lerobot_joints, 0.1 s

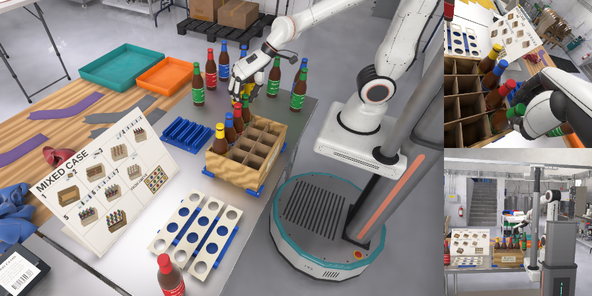R joints -15 -8 131 30 33 -69, 487 199 218, 2 0 -100, 71 71 1, 20, tips 21 47 176, 33 88 178, 8 88 178, -15 61 79, -31 59 72. Torso joints 522. Base. Camera 137 1034 859, 34 -61 -71, -88 -48 0
{"j1.pos": -14.7, "j2.pos": -8.5, "j3.pos": 131.4, "j4.pos": 30.4, "j5.pos": 32.9, "j6.pos": -68.8, "grip.pos": 15, "thumb_x.pos": 21.1, "thumb_y.pos": 46.8, "thumb_z.pos": 176.0, "index_x.pos": 33.3, "index_y.pos": 87.6, "index_z.pos": 177.6, "middle_x.pos": 8.0, "middle_y.pos": 88.2, "middle_z.pos": 177.5, "ring_x.pos": -14.6, "ring_y.pos": 60.8, "ring_z.pos": 79.4, "little_x.pos": -31.3, "little_y.pos": 59.5, "little_z.pos": 72.1, "t1.pos": 521.5, "forward.pos": 0.0, "left.pos": 0.0, "turn_left.pos": 0.0}

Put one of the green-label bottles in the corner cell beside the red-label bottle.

{"j1.pos": -14.8, "j2.pos": -8.6, "j3.pos": 131.7, "j4.pos": 30.8, "j5.pos": 32.5, "j6.pos": -68.9, "grip.pos": 4, "thumb_x.pos": 22.9, "thumb_y.pos": 69.8, "thumb_z.pos": 168.0, "index_x.pos": 31.5, "index_y.pos": 75.5, "index_z.pos": 173.2, "middle_x.pos": 7.8, "middle_y.pos": 76.8, "middle_z.pos": 172.7, "ring_x.pos": -15.0, "ring_y.pos": 61.3, "ring_z.pos": 79.2, "little_x.pos": -30.3, "little_y.pos": 58.8, "little_z.pos": 72.9, "t1.pos": 521.6, "forward.pos": 0.0, "left.pos": -0.1, "turn_left.pos": 0.0}
